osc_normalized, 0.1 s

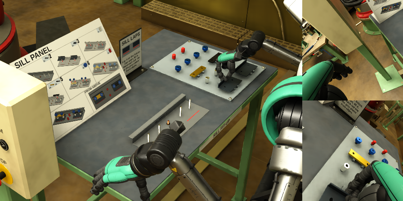R 421 -386 29, 0 1 -100, 99 -16 0, 0, tips 15 38 123, 21 50 125, 6 51 124, -10 40 61, -21 40 55. L 352 481 229, 0 0 -100, -100 0 0, 96, tips 15 12 123, 21 -106 124, 4 -106 125, -13 -107 122, -28 -104 102. Base. Camera -46 1108 1029, 38 -72 -59, -88 -47 1

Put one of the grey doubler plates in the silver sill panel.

[0.000, 0.000, 0.014, 0.000, 0.000, 0.000, 1.00, 0.000, 0.000, 0.000, 0.000, 0.000, 0.000, 0.000, 0.000, 0.000, 0.000, 0.000, 0.000, -0.002, 0.001, -0.010, 0.000, 0.000, 0.000, 0.000, 0.000, 0.000, -1.00, 0.000, 0.000, 0.000, 0.000, 0.000, 0.000, 0.000, 0.000, 0.000, 0.000, 0.000, 0.000, 0.000, 0.000, 0.000, 0.000, 0.000, 0.000]
